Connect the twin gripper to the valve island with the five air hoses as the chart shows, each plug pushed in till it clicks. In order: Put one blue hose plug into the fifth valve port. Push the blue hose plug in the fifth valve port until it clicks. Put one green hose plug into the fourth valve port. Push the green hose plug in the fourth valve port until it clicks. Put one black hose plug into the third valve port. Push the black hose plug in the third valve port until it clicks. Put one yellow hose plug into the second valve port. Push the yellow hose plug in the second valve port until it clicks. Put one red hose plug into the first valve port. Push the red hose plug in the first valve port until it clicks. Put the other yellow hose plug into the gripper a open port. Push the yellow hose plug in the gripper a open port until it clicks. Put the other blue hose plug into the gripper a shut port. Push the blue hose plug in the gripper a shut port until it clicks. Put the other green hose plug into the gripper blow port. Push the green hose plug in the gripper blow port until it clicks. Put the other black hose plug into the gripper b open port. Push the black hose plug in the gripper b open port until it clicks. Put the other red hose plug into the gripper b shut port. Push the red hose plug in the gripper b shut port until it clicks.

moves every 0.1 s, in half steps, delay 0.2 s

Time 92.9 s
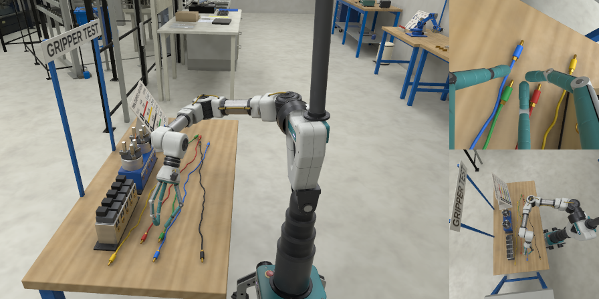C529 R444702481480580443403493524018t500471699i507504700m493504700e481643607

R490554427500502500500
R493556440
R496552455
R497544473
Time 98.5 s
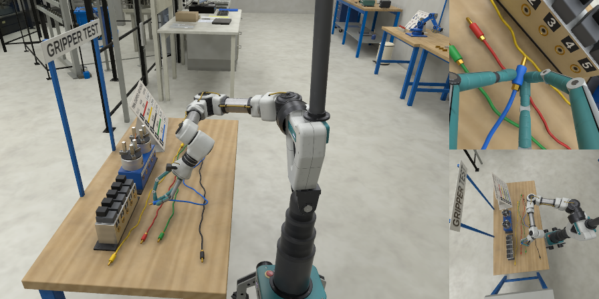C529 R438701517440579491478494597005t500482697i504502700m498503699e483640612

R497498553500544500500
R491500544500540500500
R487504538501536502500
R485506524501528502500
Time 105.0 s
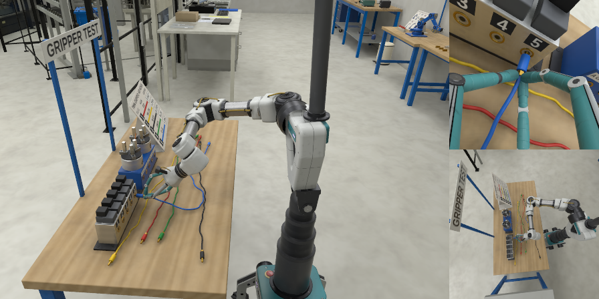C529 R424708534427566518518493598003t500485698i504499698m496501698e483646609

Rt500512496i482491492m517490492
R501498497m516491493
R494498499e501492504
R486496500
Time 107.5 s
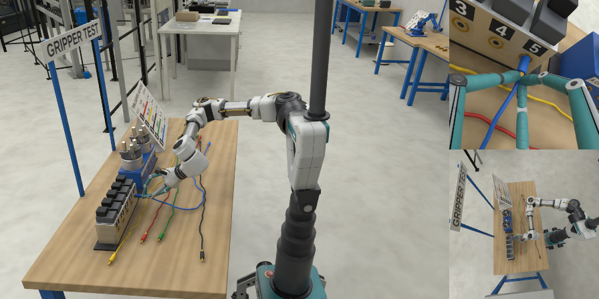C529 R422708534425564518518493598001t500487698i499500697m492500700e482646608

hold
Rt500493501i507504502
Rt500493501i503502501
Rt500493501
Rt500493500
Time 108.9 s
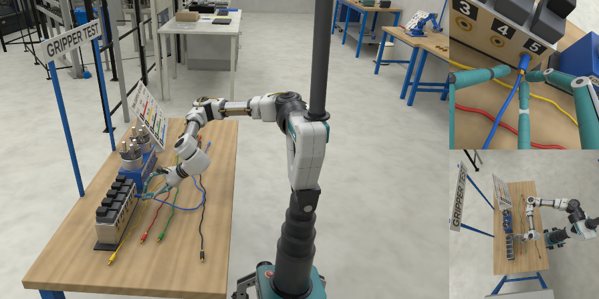C529 R424706533425564518517493598018t500471699i507504699m492504699e482645608

R540454488504462495500
R531470484504456492500
R522482486504452492500
R515488483504452492500
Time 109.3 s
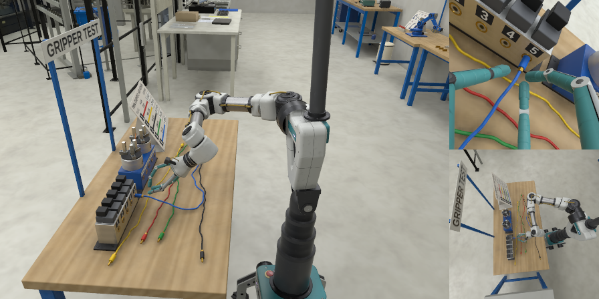C529 R430697532425565506500491600018t500471699i507504699m492504699e484639614

R512492482504452492500
R511492481504452492500
R509492482504452492500
R508492480504450492500
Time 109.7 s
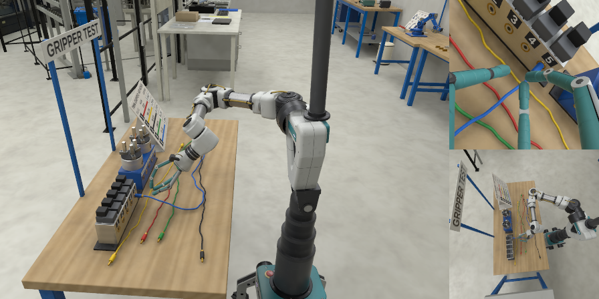C529 R433696528429569487472489595018t500471699i507504699m492504699e490635624

R510492479503450493500e533478538
R510492479503452493500
R508492480503452493500
R509492477504452492500
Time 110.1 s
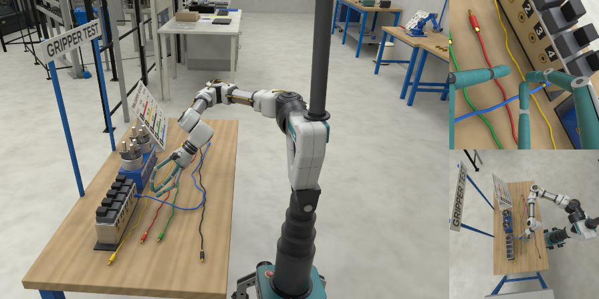C529 R435695523438573470446488583018t500471699i507504699m492504699e495632631

R507492478504452492500
R507494478504450492500
R507496478503450493500
R509500474503452493500
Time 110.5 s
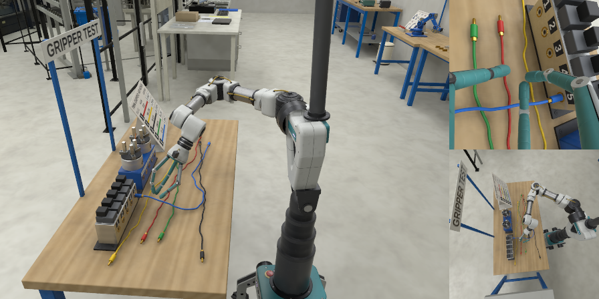C529 R437695519452576457425489565018t500471699i507504699m492504699e498629634

R514508471503454493500
R524524460504458495500
R534536453502462496500
R533538456502470496500
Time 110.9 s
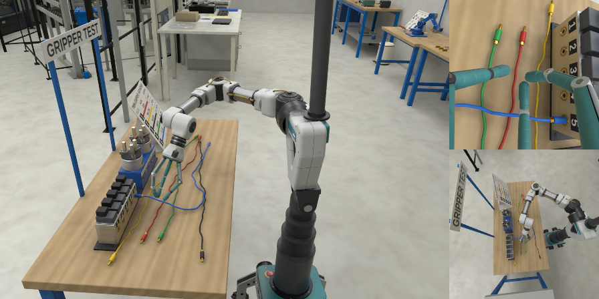C529 R440696515468579447409491542018t500471699i507504699m492504699e498630634

R530532466501478497500
R517518479502488499500
Re498502497
hold
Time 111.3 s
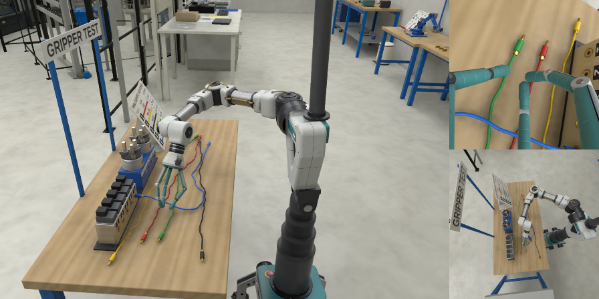C529 R445702508479580444404493526018t500471699i507504699m492504699e494634630

hold
hold
R501504487
R498512475
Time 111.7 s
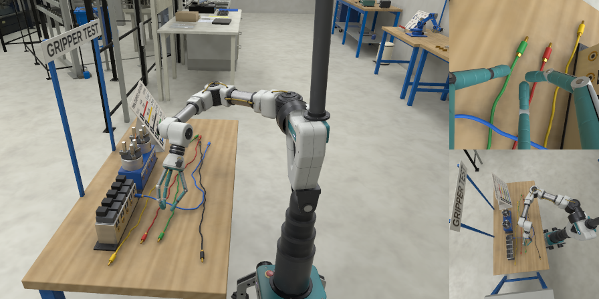C529 R446702507480580444403493524018t500471699i507504699m492504699e494634629

R493524454500502500500
R491534439500506500500
R489540426500506500500
R488544424500506500500
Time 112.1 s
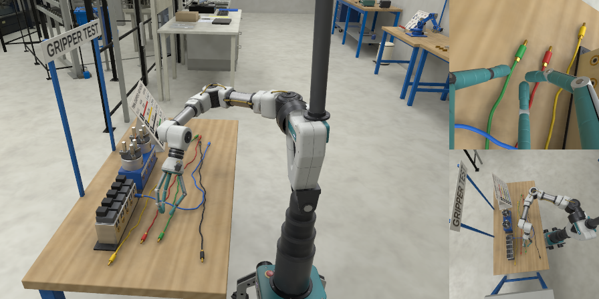C529 R445705502480580444403493525018t500471699i507504699m492504699e492635626

R490546437500506500500
R493548454e480520458
R497540473
R500534486
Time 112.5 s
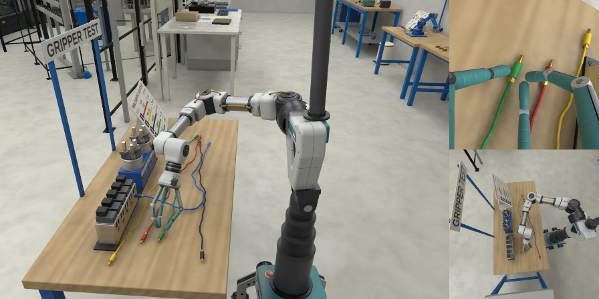C529 R443713491479581445404494528018t500471699i507504699m492504699e485639615

R501526494
R502520496
hold
R503506498
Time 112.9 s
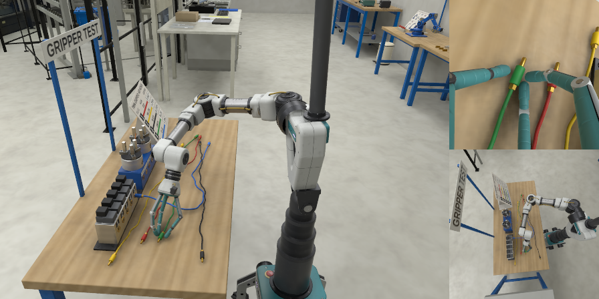C529 R442719489478580445404494529017t500471699i507504699m493504699e483641612

Rm497500502
Rt500499501m496500502
Rt500498501m494500502
Rm493500502
Rt500505500i496498500m503497500
hold
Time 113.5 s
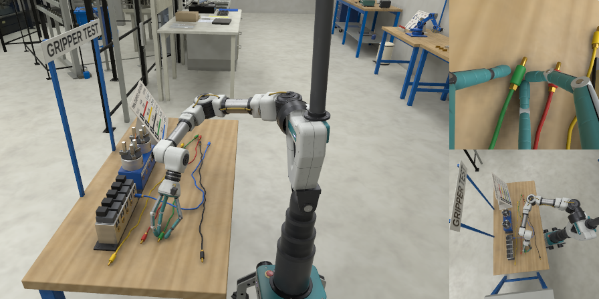C529 R442720489478580444404494529016t500472699i507504699m494504699e483642612

Ri496498500
Rt500505500i496498500
Rm502499500
Rt500505500
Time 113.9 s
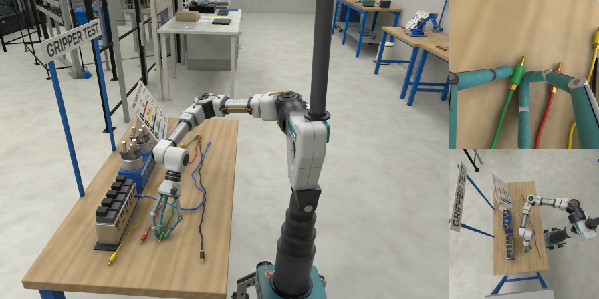C529 R443720488478580444404494529011t500475699i506502700m496502700e483642612

Rt500508498i488494495m510495496
Rt500525491i467482481m530483483
Rt500540482i451473464m547473466
Rt500543480i446470458m551471460
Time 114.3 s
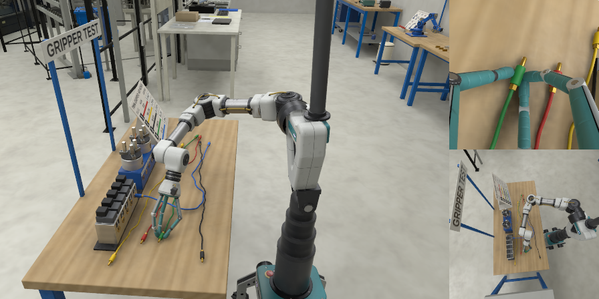C529 R442720488478580444404494529008t500478699i505501700m496502699e483642612

R500502500
Rm550470461
hold
hold
R500486500501502502500
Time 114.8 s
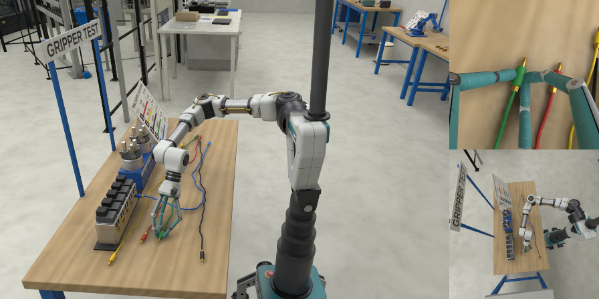C529 R442720488478580445404494529004t500481697i504501700m498502699e483642611

R502468499501504502500
R502438499501508502500t500537483i449472462m547471464
R503416501500512500500t500530488i457476471m540476473
R502412506500520500500t500527490i460477474m537477476
R502424513500526500500
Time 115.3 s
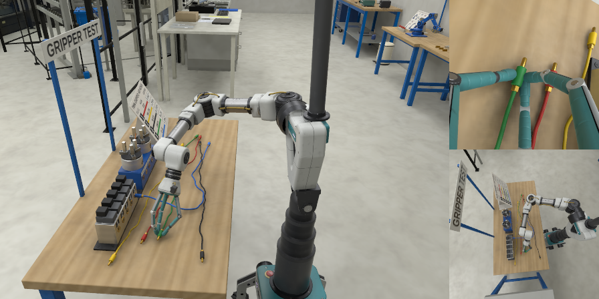C529 R442716489476580445405493531004t500482697i504502700m498503699e483640612

R502448521500534500500
R499470524500542500500
R498488530500546500500
R497496531500548500500t500530488i457476471m540476473e499484498
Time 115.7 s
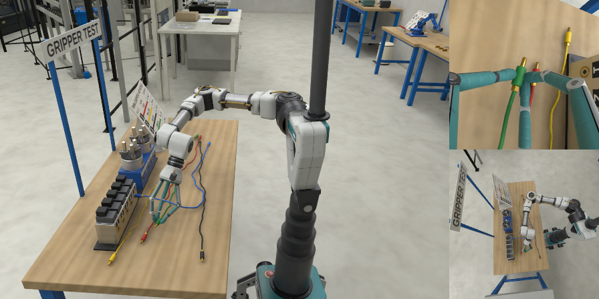C529 R441703491469580449410493544005t500481697i504502700m498503699e483632614

R495498532501548502500t500529489i458477472m539476474
R495498532501546502500t500530488i457476471m540476473
R495498532500546500500t500529489i458477472m539476474
R496498534500548500500t500530488i457476471m540476473
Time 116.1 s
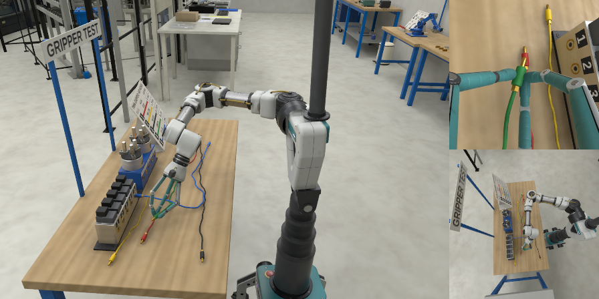C529 R440702497456580459425494566005t500481697i504502700m498503699e483630614

R496498534500548500500t500528490i459477474m537477476
R495498532501548502500
R492498532501548502500
R492498532501548502500
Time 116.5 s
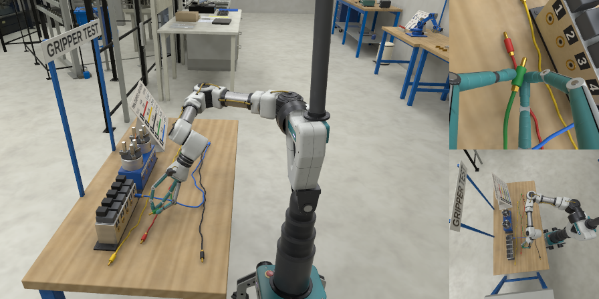C529 R438702504447580472446494584005t500481697i504502700m498503699e482630612

R493498533501548502500
R495498532500548500500
R492498532500548500500
R491498530500546500500
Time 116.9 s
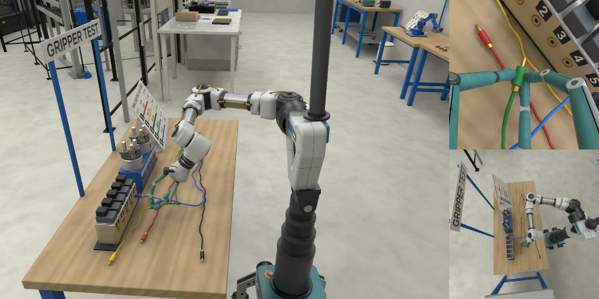C529 R436702511441580488472494596005t500481697i504501700m498502699e480631608

R489500524501546502500
R488504518501542502500
R471516514501536502500
R452526515500530500500
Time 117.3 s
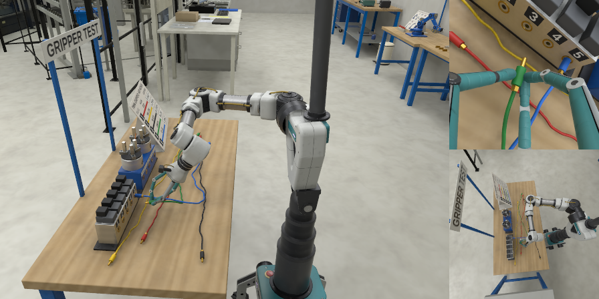C529 R434702518440580506502494600005t500481697i504501700m498502699e478632601

R448530513500522500500
R457524507500516500500
R474514501
R489506498501504502500
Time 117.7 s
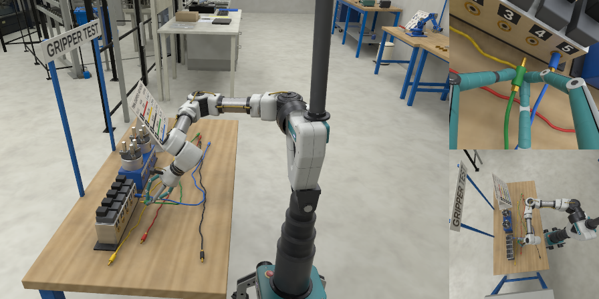C529 R428706521441580515518494598005t500481697i504501700m498502699e477635598

hold
hold
hold
hold
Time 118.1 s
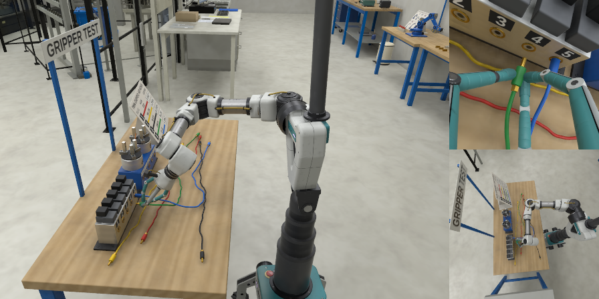C529 R424708521442579518522494597005t500481697i504501700m498502699e476636596

hold
R491496501
R481496503
R475496502499500498500
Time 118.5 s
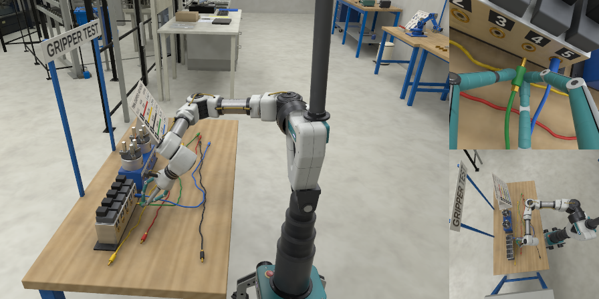C529 R424708521442579518521494597005t500481697i504501700m498502699e476636596

R477496501
R480496499
R481498501
R483498499
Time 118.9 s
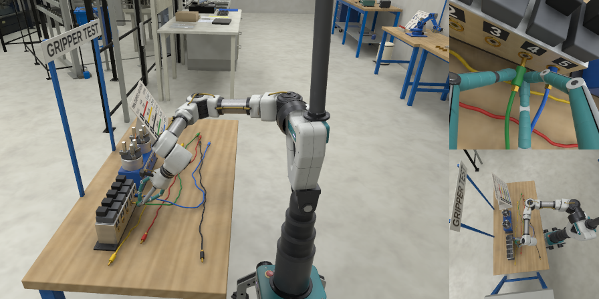C529 R420708522442580518521494597005t500481697i504501700m498503699e476636596

R484498501
Rt500532487i455475469m542475471
R488498501t500536485i451472464m547472466
Rt500540481i447470458m551470460
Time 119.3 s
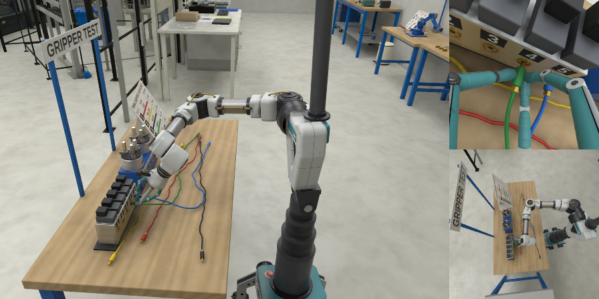C529 R418708522443580517521494598005t500481697i504502700m497503699e476636596

hold
Rt500540482
Rt500539483m550469461
Rt500492500i504502500m495501501
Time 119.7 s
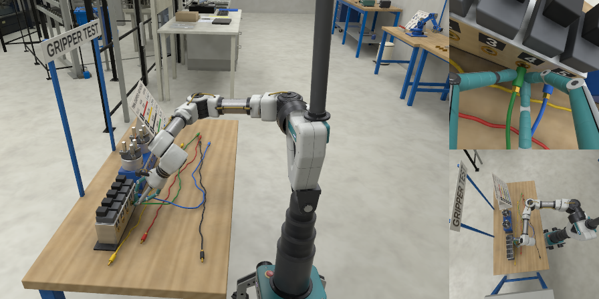C529 R417708522442580517521494598004t500482696i504502700m498503699e476636596

Rt500488500
Rt500486500
Rt500492501
Rt500503501m499500500
